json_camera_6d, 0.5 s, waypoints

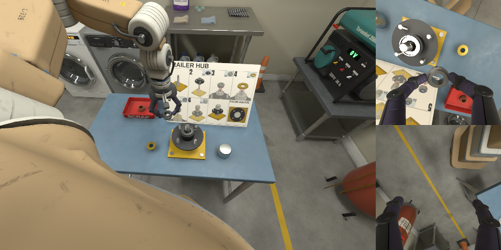R 518 249 182, 0 59 81, -81 -47 34, 126, tips 0 -74 146, 0 74 147. L -82 -44 576, 0 58 81, -96 23 -16, 36, tips 0 26 145, 0 -27 146. Base. Head 36 54. Camera 629, 0 -59 -81
{"right": {"position": [0.518, 0.249, 0.182], "rotation": [-0.582, 0.657, -0.478, -0.813, -0.471, 0.342], "gripper": 0.126, "thumb": [0.000, -0.074, 0.146], "index": [0.000, 0.074, 0.147]}, "left": {"position": [-0.082, -0.044, 0.576], "rotation": [0.278, 0.782, -0.558, -0.961, 0.225, -0.163], "gripper": 0.036, "thumb": [0.000, 0.026, 0.145], "index": [0.000, -0.027, 0.146]}, "base": [0.000, 0.000, 0.000], "head": [0.622, 0.943]}

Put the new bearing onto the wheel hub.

{"right": {"position": [0.518, 0.250, 0.182], "rotation": [-0.582, 0.658, -0.478, -0.813, -0.472, 0.341], "gripper": 0.126, "thumb": [0.000, -0.074, 0.146], "index": [0.000, 0.074, 0.147]}, "left": {"position": [-0.004, -0.019, 0.552], "rotation": [0.277, 0.777, -0.565, -0.961, 0.224, -0.164], "gripper": 0.021, "thumb": [0.000, 0.010, 0.140], "index": [0.000, -0.004, 0.138]}, "base": [0.000, 0.000, 0.000], "head": [0.621, 0.943]}
